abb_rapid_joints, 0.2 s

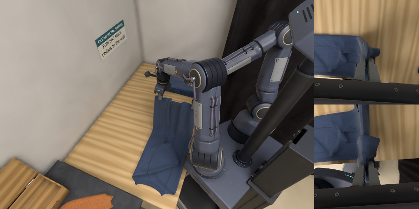R joints -39 17 15 118 -27 53 40, 300 19 293, 18 11 -98, 50 -87 -1, 8. L joints -55 33 -46 96 -2 60 44, 468 113 294, 10 7 -99, 49 -87 -1, 5. Torso joints 580. Base. Camera -78 522 980, 55 -38 -74, -61 -79 -5
T_ROB_R: MoveAbsJ [-38.8,17.5,15.0,118.3,-26.6,52.8,39.6], vmax, fine, tool0;
T_ROB_R: g_MoveTo 7.6;
T_ROB_L: MoveAbsJ [-55.2,32.9,-46.1,95.9,-1.7,59.7,43.5], vmax, fine, tool0;
T_ROB_L: g_MoveTo 5.4;
Set_torso [580.0];
Set_base [0.0,0.0,0.0];

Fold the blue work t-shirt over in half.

T_ROB_R: MoveAbsJ [-38.8,17.4,15.0,118.4,-26.6,52.8,39.6], vmax, fine, tool0;
T_ROB_R: g_MoveTo 4.1;
T_ROB_L: MoveAbsJ [-55.3,32.8,-46.1,96.0,-1.8,59.7,43.6], vmax, fine, tool0;
T_ROB_L: g_MoveTo 0.0;
Set_base [-11.0,20.5,0.0];
